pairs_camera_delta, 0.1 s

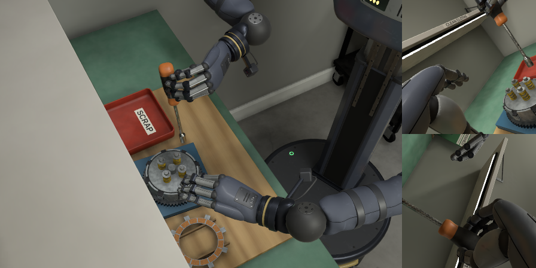R -60 -103 1061, -97 20 12, 8 75 -66, 27, tips 15 27 124, 21 69 125, 4 70 125, -13 69 121, -28 68 110. L 15 130 1044, -56 23 80, 71 62 32, 96, tips 15 12 123, 21 -106 124, 4 -106 125, -13 -107 122, -28 -104 102. Base. Camera 1117, 0 -57 -82

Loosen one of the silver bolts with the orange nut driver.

R: position x=+3 y=+30 z=-19 rotation rx=+3.5 ry=-10.6 rz=-1.5 grip=-15 thumb thumb_x=-1 thumb_y=+18 thumb_z=-5 index index_x=+0 index_y=-9 index_z=-3 middle middle_x=+0 middle_y=-5 middle_z=-2 ring ring_x=+1 ring_y=-4 ring_z=+0 little little_x=+0 little_y=+1 little_z=+0 | L: position x=+0 y=+0 z=+0 | base forward=+0 left=+0 turn_left=+0.0
